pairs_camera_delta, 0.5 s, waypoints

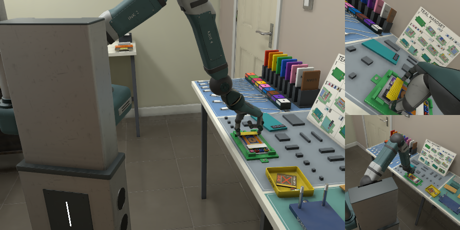R 279 61 1232, 4 87 49, 99 -8 6, 41, tips 15 9 124, 15 85 125, 6 44 73. Base. Camera 573, -3 -92 -38

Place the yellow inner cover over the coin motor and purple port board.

position x=-1 y=-3 z=+10 rotation rx=-0.9 ry=-1.7 rz=-1.5 grip=-2 thumb thumb_x=+0 thumb_y=+2 thumb_z=+0 index index_x=+0 index_y=-2 index_z=+0 middle middle_x=+0 middle_y=+0 middle_z=+0 | base forward=+0 left=+0 turn_left=+0.0
